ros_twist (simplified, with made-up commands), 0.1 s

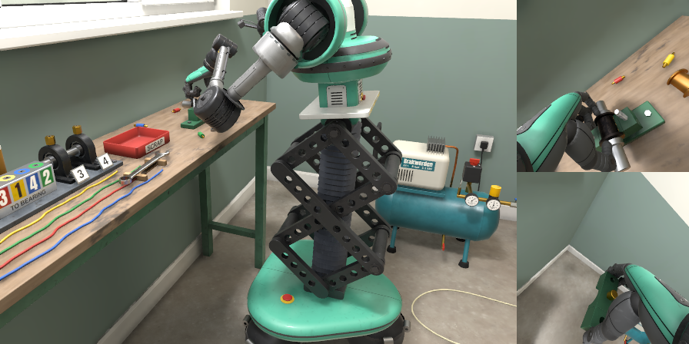R 386 -490 932, -1 0 -100, 1 -100 0, 96, tips 15 -8 123, 21 113 120, 4 111 125, -12 103 122, -29 104 103. L 465 -19 868, 1 0 -100, -100 0 -1, 31, tips 16 -15 107, 16 -78 108, 6 -44 75, -10 -40 66, -22 -39 60. Base. Camera -218 1233 1227, 32 -86 -40, -94 -35 1

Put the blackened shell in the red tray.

right_twist: {linear: {x: 0.000, y: 0.000, z: 0.000}, angular: {x: 0.00, y: 0.00, z: 0.00}}
right_gripper: {position: 0.090}
right_thumb: {thumb_x: 0.000, thumb_y: 0.000, thumb_z: 0.000}
right_index: {index_x: 0.000, index_y: 0.000, index_z: 0.000}
right_middle: {middle_x: 0.000, middle_y: 0.000, middle_z: 0.000}
right_ring: {ring_x: 0.000, ring_y: 0.000, ring_z: 0.000}
right_little: {little_x: 0.000, little_y: 0.000, little_z: 0.000}
left_twist: {linear: {x: 0.000, y: 0.000, z: 0.000}, angular: {x: 0.00, y: 0.00, z: 0.00}}
left_gripper: {position: 0.027}
left_thumb: {thumb_x: 0.004, thumb_y: -0.020, thumb_z: -0.005}
left_index: {index_x: 0.005, index_y: 0.026, index_z: 0.000}
left_middle: {middle_x: 0.000, middle_y: 0.000, middle_z: 0.000}
left_ring: {ring_x: 0.000, ring_y: 0.000, ring_z: 0.000}
left_little: {little_x: 0.000, little_y: 0.000, little_z: 0.000}
cmd_vel: {linear: {x: 0.000, y: 0.000}, angular: {z: 0.00}}
